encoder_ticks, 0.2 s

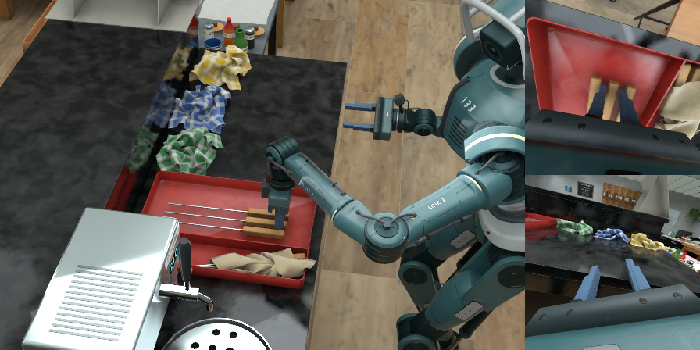R joints -34 -2 -9 139 -22 -17 170, 393 -189 32, 100 1 -2, 2 -91 42, 47. L joints 79 43 -73 86 81 -98 42, 523 242 33, 0 0 -100, 0 100 0, 23. Torso joints 419. Base. Camera 372 1545 1359, 11 -73 -67, -99 -16 1
1657,2030,1947,3630,1803,1860,3979,47,2942,2537,1213,3032,2970,935,2525,23,419,0,0,2048

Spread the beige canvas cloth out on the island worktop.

1657,2030,1947,3631,1802,1859,3979,47,2964,2539,1218,3035,2986,914,2527,34,418,0,0,2048
